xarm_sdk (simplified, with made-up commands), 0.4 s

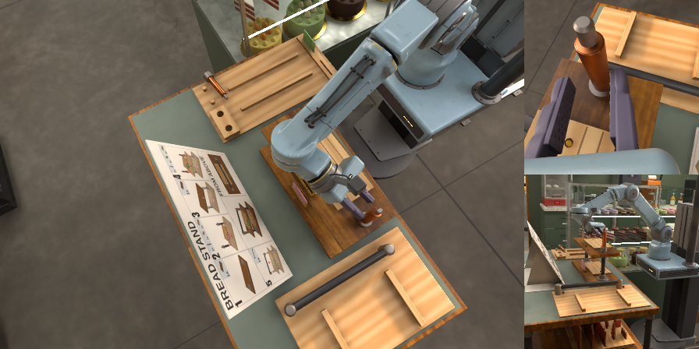R 595 311 256, -32 85 -42, 90 42 15, 32. Base. Camera 798 332 853, -11 -30 -95, -87 48 -5
arm.set_servo_cartesian([594.5, 311.3, 255.5, 160.6, -63.5, 132.4])
arm.set_gripper_position(380)
base.move(0.0, 0.0, 0.0)

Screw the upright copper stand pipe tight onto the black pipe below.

arm.set_servo_cartesian([592.4, 313.4, 314.9, 159.0, -32.3, 147.0])
